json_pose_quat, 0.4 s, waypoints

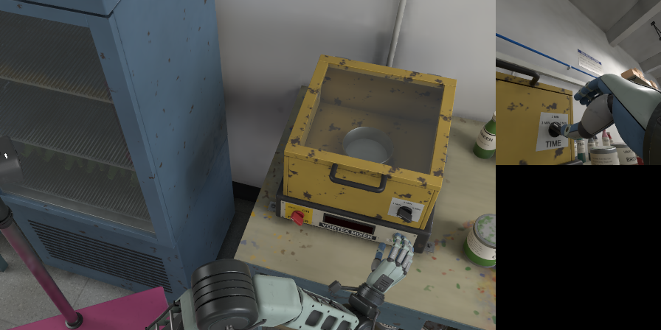R 933 2 998, 58 81 -4, 43 -27 86, 46, tips 13 10 105, 18 69 106, 3 69 105, -10 70 102, -23 71 92. Camera 457 -549 2147, 15 60 -78, 96 -29 -4
{"arm": {"position": [0.933, 0.002, 0.998], "rotation": [0.031, 0.393, 0.605, 0.692], "gripper": 0.046, "thumb": [0.013, 0.010, 0.105], "index": [0.018, 0.069, 0.106], "middle": [0.003, 0.069, 0.105], "ring": [-0.010, 0.070, 0.102], "little": [-0.023, 0.071, 0.092]}}

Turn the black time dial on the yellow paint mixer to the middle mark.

{"arm": {"position": [0.951, 0.006, 0.995], "rotation": [0.032, 0.379, 0.596, 0.707], "index": [0.018, 0.068, 0.106]}}
